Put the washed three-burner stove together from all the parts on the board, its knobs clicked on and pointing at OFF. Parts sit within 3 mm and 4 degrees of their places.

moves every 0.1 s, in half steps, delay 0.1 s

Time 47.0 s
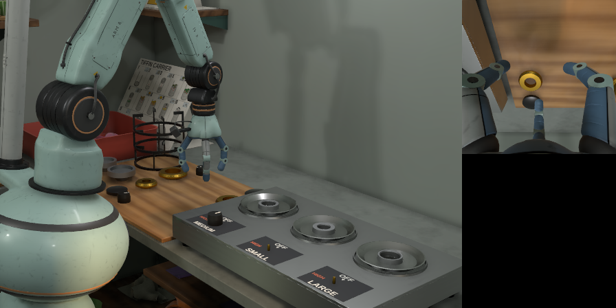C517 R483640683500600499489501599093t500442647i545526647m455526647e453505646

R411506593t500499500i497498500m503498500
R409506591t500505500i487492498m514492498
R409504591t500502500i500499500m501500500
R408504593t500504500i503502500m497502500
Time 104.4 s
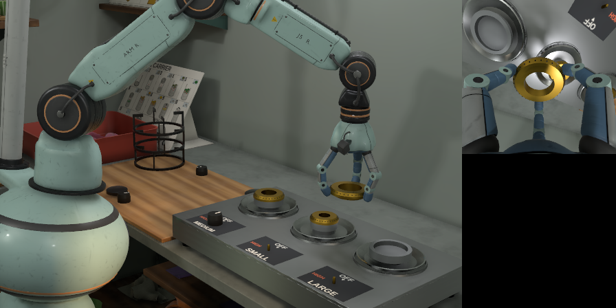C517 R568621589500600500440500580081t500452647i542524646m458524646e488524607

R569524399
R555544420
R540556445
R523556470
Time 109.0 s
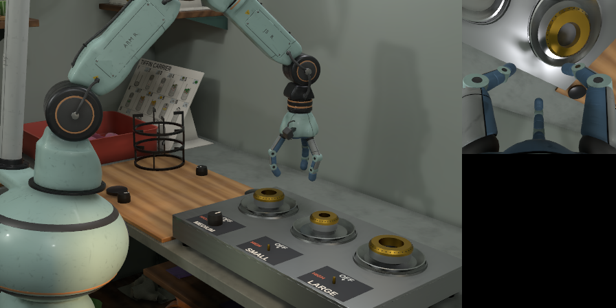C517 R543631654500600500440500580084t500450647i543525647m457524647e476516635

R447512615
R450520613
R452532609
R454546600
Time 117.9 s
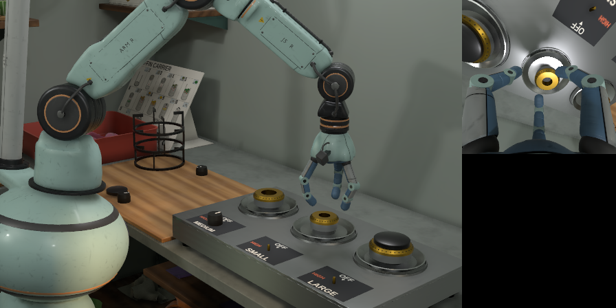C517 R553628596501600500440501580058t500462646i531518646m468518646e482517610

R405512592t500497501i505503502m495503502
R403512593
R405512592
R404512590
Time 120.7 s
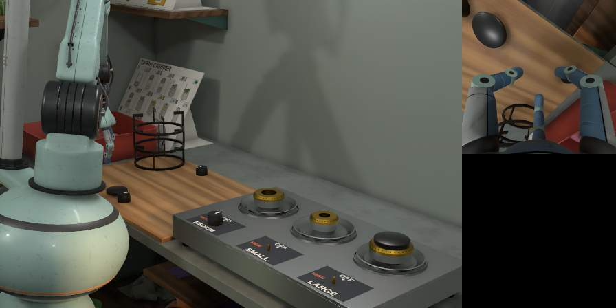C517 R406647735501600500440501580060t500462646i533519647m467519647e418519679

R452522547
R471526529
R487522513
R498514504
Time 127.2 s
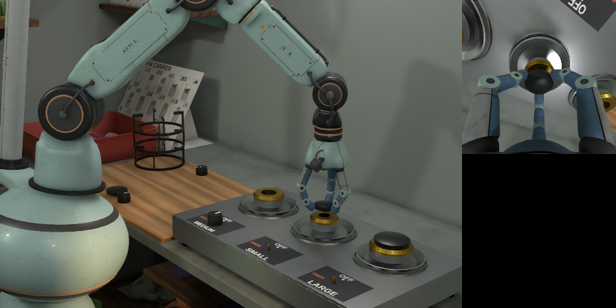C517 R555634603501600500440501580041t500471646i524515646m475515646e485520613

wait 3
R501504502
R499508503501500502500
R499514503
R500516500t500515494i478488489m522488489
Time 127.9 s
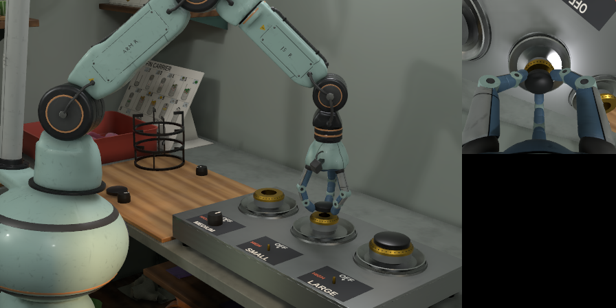C517 R555635603500600500440500580041t500471646i524515646m475515646e486521613

R500514500t500505498i492496497m508496497
R500508500t500499500i501501500m499500500
Rt500497500i502502500m498501500
Rt500495500i504502500m496502500
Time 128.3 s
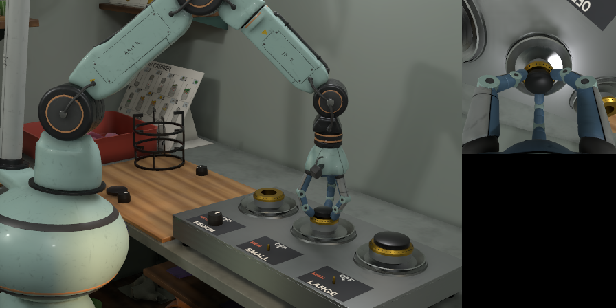C517 R555638603500600500440500580044t500470646i526515646m474515646e487522613

Rt500492500i507504500m493504500
Rt500494500i506503500
Rt500497501m497502500
R500498500i501500500
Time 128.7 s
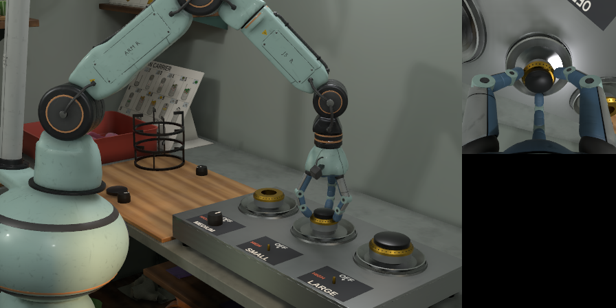C517 R555638603500600500440500580059t500462646i532519646m468519647e487522613

R500490500
R498478501
R491462511
R476452525500496500500t500494500i505503500m495503500
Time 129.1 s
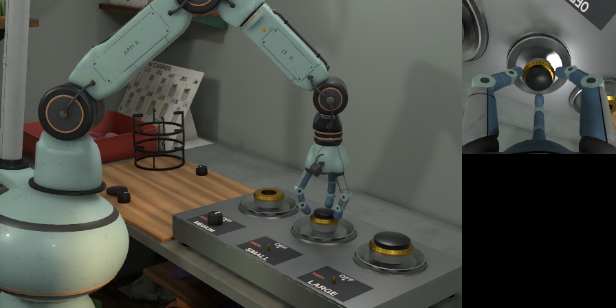C517 R555636603500600500440500580060t500462647i533519646m467519647e486521613

R454460547500494500500
R433476566500492500500
R419492580500490500500m498501500
R412506588501488502500
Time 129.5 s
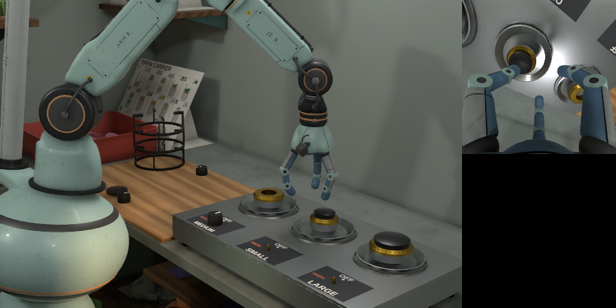C517 R545628613501600500437501578070t500456647i537522646m463522647e476512618

R407514588501488502500
R408518585501488502500
R408518585501488502500
R405518585501488502500
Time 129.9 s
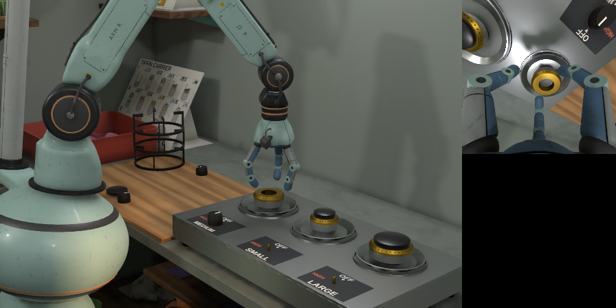C517 R525631632501600500430501572071t500456647i538522646m462522647e465505626

R406516582501490502500
R404516580501490502500
R402518580501488502500
R402518580501488502500
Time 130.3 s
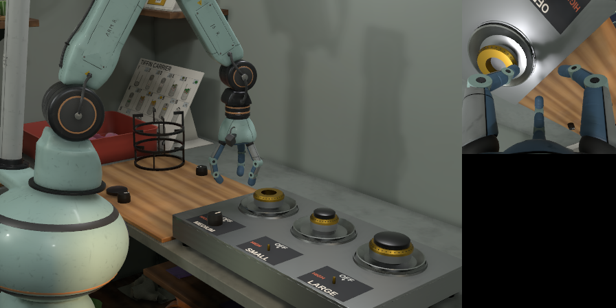C517 R504634650501600500425501566071t500456647i538522646m462522647e456502632

R399518579501488502500
R399518576501488502500
R401518575501490502500
R398518578501490502500
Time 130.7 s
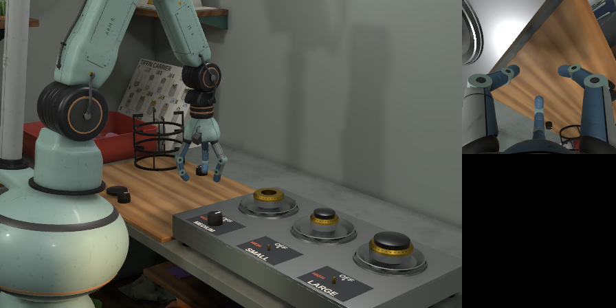C517 R483638667501600499419501559072t500456647i538522646m462522647e449501639

R397518576501488502500
R395520573501488502500
R395520570501488502500
R395518570501488502500
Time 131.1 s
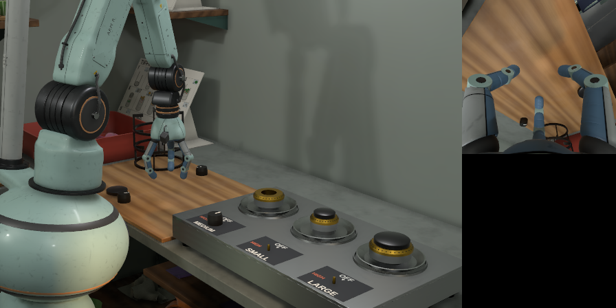C517 R460642683501600499414501552072t500456647i538522646m462522647e443502648

R393518571501488502500
R394520568501490502500
R407520559502492503500
R421522550502492503500
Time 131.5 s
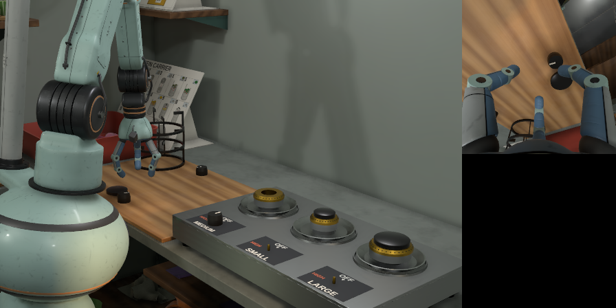C517 R437646698501600499410501544072t500456647i538522646m462522647e435506660

R444526535501494502500
R466528520501496502500
R485522510
R496516505
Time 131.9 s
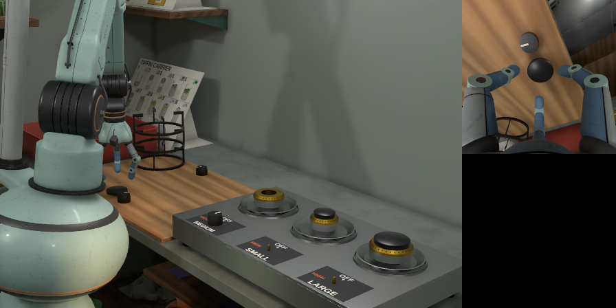C517 R424651706500600500408500540072t500456647i538522646m462522647e429511669

R501508502
hold
hold
hold
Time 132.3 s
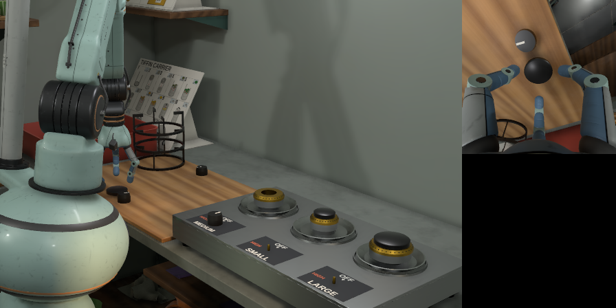C517 R423654706500600500408500540072t500456647i538522646m462522647e429512670

hold
R502514499
R502528499
R503534501
R500534500t500501500
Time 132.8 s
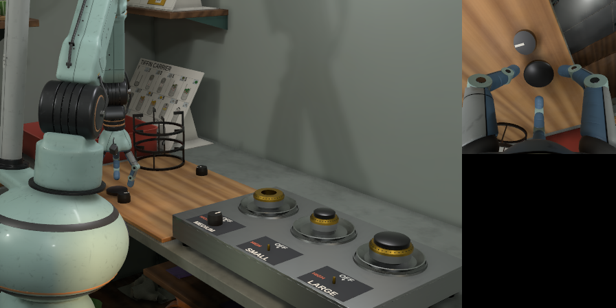C517 R423657706500600500408500540072t500456647i538522646m462522647e429514673

R500528500t500507499i492495499m508495499
R500518500t500505500i496498500m504497500
R500510500t500511500i490494500m510494500
Rt500507498i492495498m508495498
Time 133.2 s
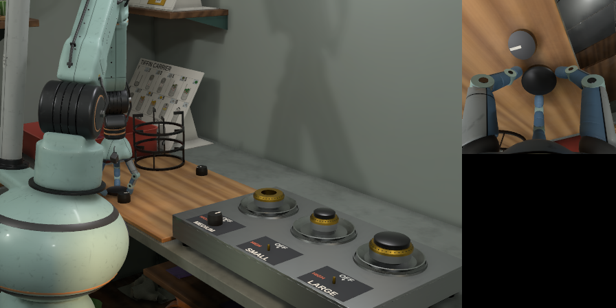C517 R423663706500600500408500540061t500461646i533519646m467519646e429518677

Rt500501500i499499500m501500500
Rt500509497i489493496m511493496
Rt500519494i478488491m522487491
Rt500524491i471484487m529484487
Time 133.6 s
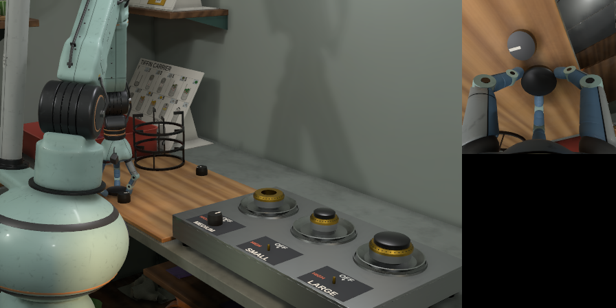C517 R423663706500600500408500540055t500464646i531518646m469518646e429519678

Rt500523492
R500494500m527484487
R502484499
R508470494
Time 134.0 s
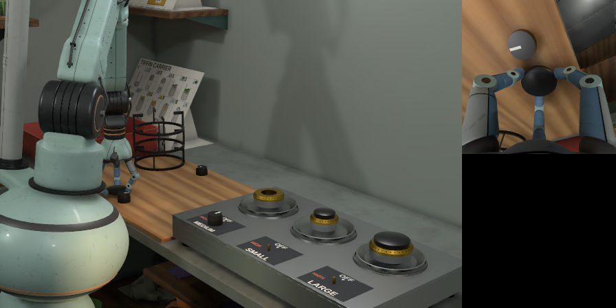C517 R423662706500600500408500540054t500465646i530518646m470518646e429518677

R520460487500502500500
R544456473500504500500
R568458455499506498500
R588464444500510500500
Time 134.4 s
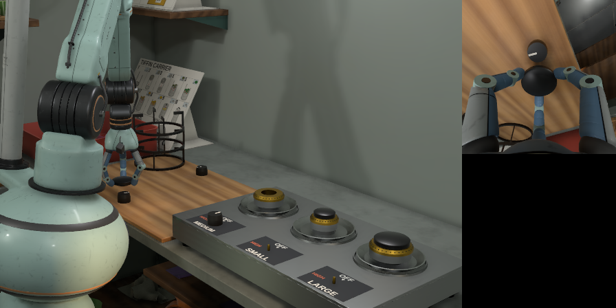C517 R430654702500600500409500541054t500465646i530518646m470518646e432512670

R599470436500510500500
R604474433498510501500
R604476433497510499500
R606476432499510498500
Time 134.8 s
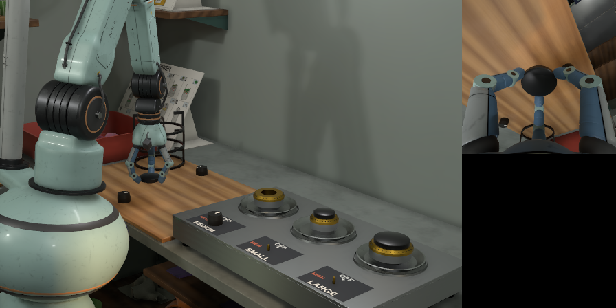C517 R452647688499600500412499548054t500465646i530518646m470518646e441506656

R606474432499510498500
R606474432499512498500
R606476432499512498500
R606476432497510499500
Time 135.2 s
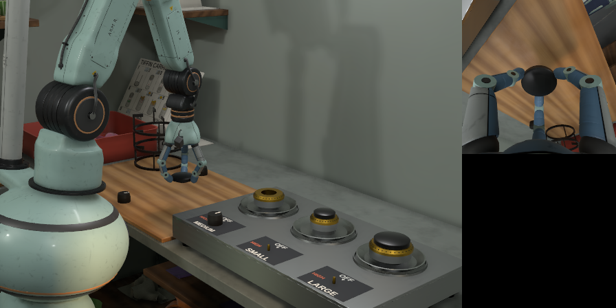C517 R475642673499600501417499555054t500465646i530518646m470518646e448502644

R607476434497510499500
R607476434499510498500
R606476432499510498500
R606474432499510498500
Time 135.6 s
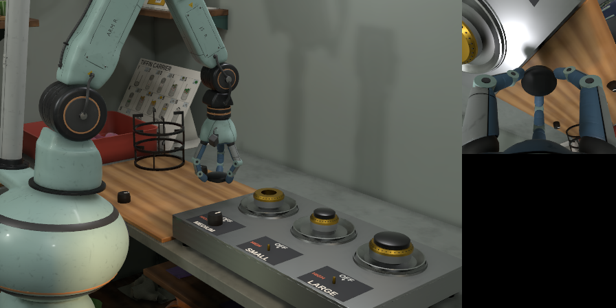C517 R498636658499600501421498561054t500465646i530518646m470518646e454502636

R607476434497510499500
R594482440497510499500
R581488449499508498500
R559502463499506498500
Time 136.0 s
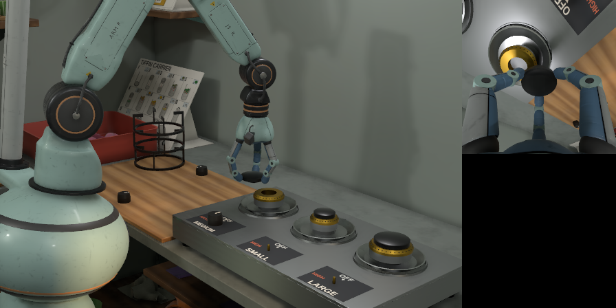C517 R519632644498600500426498567054t500465646i530518646m470518646e462505631

R538514477
R519516489
R508512497
R500506500499500498500
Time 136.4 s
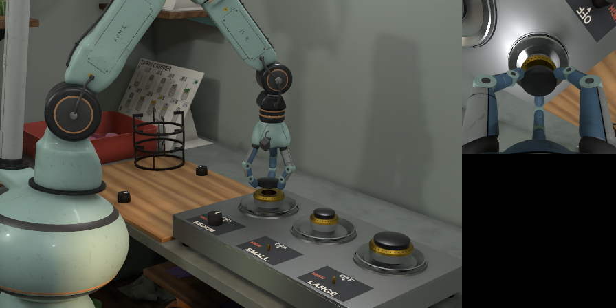C517 R526634640499600500427499568054t500465646i530518646m470518646e468508629

hold
R498502501
hold
R500500500
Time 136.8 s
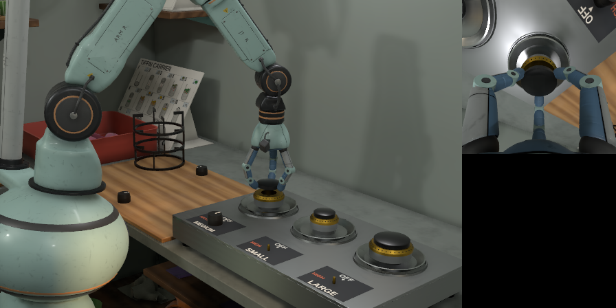C517 R526635640499600500427500568054t500465646i530518646m470518646e469508629

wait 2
R500502500
R501508502
R501514502
R500516500t500517495i479488492m521487492
R500512500t500506499i492496498m507495498
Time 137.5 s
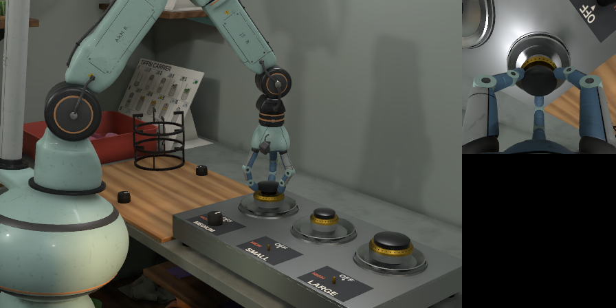C517 R526637640499600500427500568054t500465646i530518646m470518646e470509630

R500506500t500499500i501500500m499500500
Rt500497500i503502500m498502500
Rt500496500i504502500m496503500
Rt500493500i506504500m494504500
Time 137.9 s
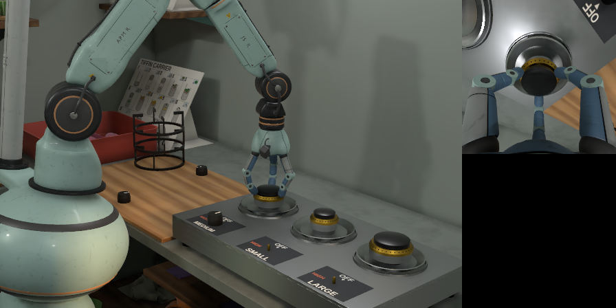C517 R526638640499600500427500568058t500463646i532519646m468518646e471510630

Ri505503500
hold
hold
R500490500
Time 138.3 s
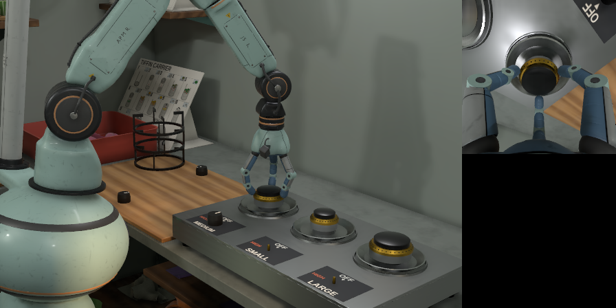C517 R526638640499600500427500568071t500456646i537522646m463522646e471510630

R498478504i500500501
R489466517500502500500
R480458535t500494500i505503500m494503500
R466464561500504500500t500482500i516509500m484509500
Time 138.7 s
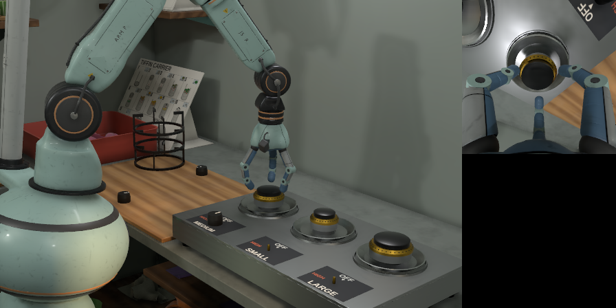C517 R525634641499600500427500569072t500456646i538522647m462522646e468508630

R453474584500506500500t500471500i525514500m475514500
R444484597500506500500t500467499i531518498m469518498
R442488601500504500500t500467492i532518489m468519490
R442490604500504500500t500476490i522513489m478513489
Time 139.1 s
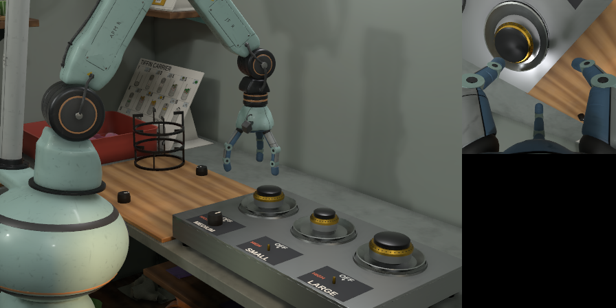C517 R516628658500600499430500571130t500426647i563536647m437536647e459504634

R442490604501506502500t500485491
R442490604503506501500
R442492604503506501500
R442492604501506502500t500501500
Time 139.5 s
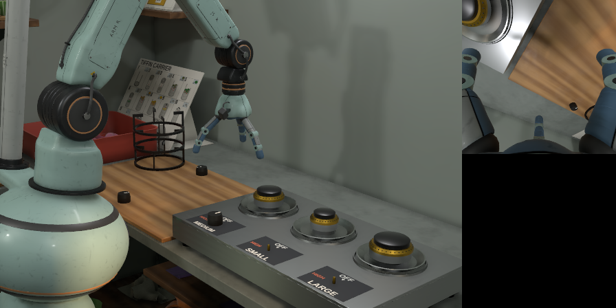C517 R503625681500600499433501574142t500402636i584549637m416549637e454504641

R442492604501506502500
R443492603503504501500
R442490604503504501500
R442490604501506502500
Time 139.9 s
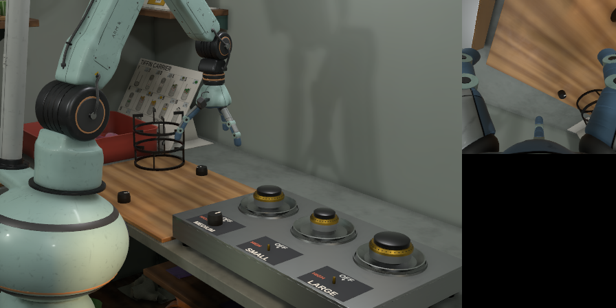C517 R490624704500600499436501577142t500402636i584549637m415549636e450506650

R443492605500506500500
R442492604502506499500
R441492602503506501500
R441490602501506502500
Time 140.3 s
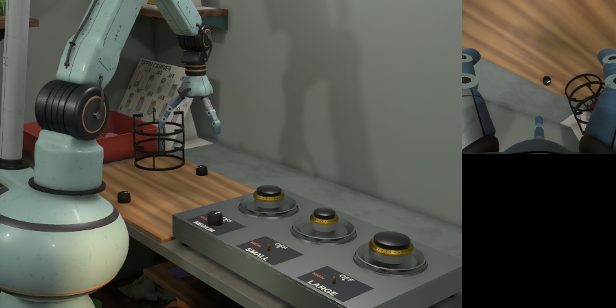C517 R477621726501600499439501580142t500402636i584549637m415549636e447511661

R443492603501506502500
R442492604503504501500
R442492604502504499500
R442492604502506499500
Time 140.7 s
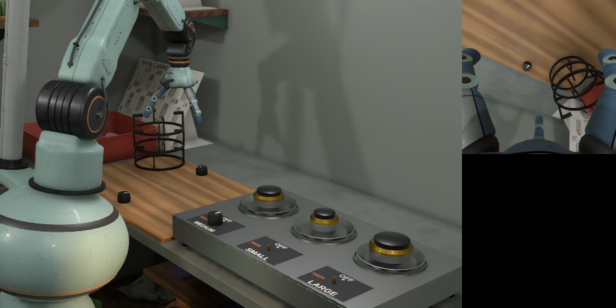C517 R464619749500600499443501582142t500402636i584549637m415549636e443519674

R443492603503506501500
R448494592503506501500
R455500580
R468510560501502502500
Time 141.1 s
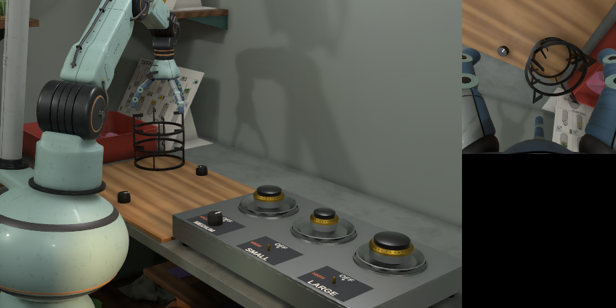C517 R452617771500600499447501584142t500402636i584549637m415549636e437534688

R479518538501502502500
R491518518
R497514507502500499500
hold
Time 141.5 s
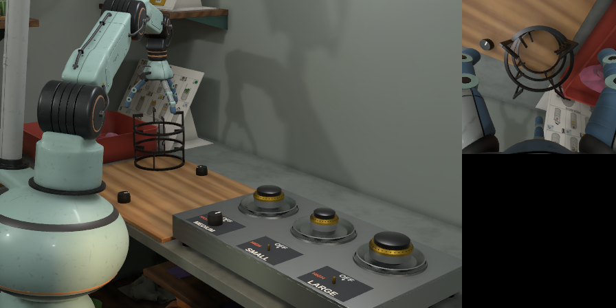C517 R447621780500600499448500585142t500402636i584549637m415549636e434545695

hold
R502500499
hold
hold
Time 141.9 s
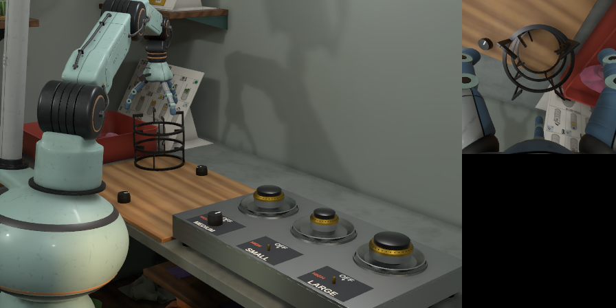C517 R447621780500600500448500585142t500402636i584549637m415549636e434545695

hold
R499512498
R498524494
R498538494
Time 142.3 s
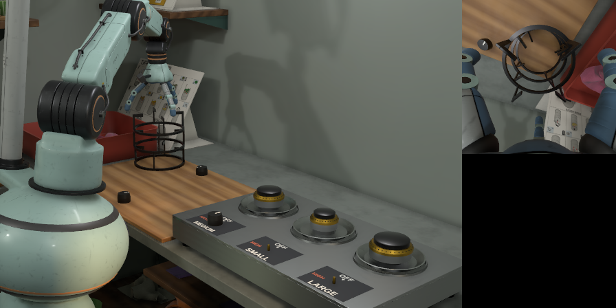C517 R447623780500600500448500585142t500402636i584549637m415549636e434545695

R501546497i500499500
R502550499t500505503i493496504m506496504
R500546500t500504503i496498503m503498503
R500534500m503498503
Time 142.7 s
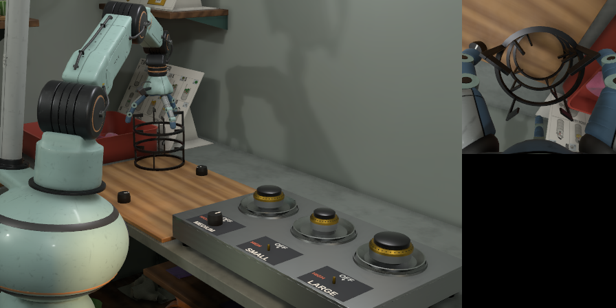C517 R447633779500600500448500585142t500405638i581547638m418548638e435547696

R500522500t500501501i499499502m502499502
R500510500t500509504i489493506m512493506
R500504500t500509506i493496506m508495506
R500502500t500503501i495497502m505497502
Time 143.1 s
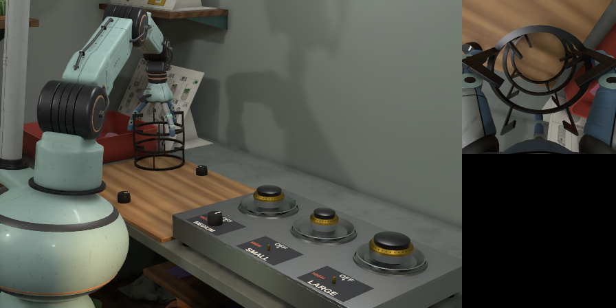C517 R447637779500600500448500585142t500411641i577544642m423544642e435549697

Rt500508503i485492506m515492506
Rt500516505i473485508m526485508
Rt500518506i473485508m527485508
R500500500
R500496500
R499488498
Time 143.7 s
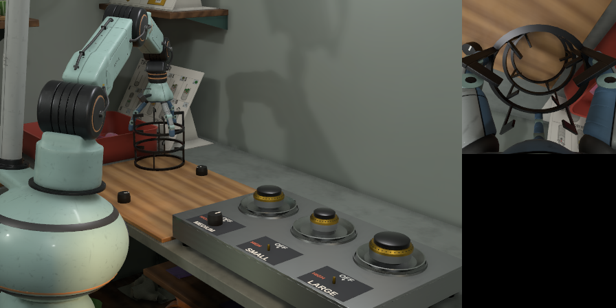C517 R447637779500600500448500585142t500412642i576543643m424543643e435549697

R505472489
R513460477500502500500
R531462453500504500500
R545472427500506500500
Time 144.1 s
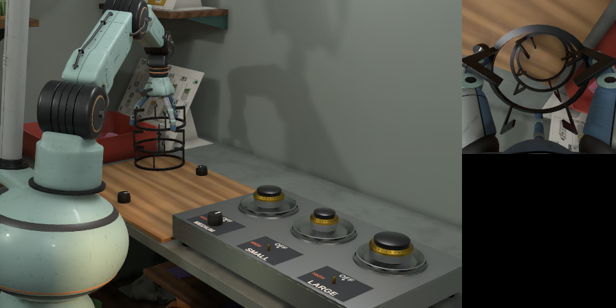C517 R449631775500600500448500586142t500412643i576543643m425543643e436544695

R559484405500506500500
R564492395498506501500
R568496390498508501500
R567498388498508501500
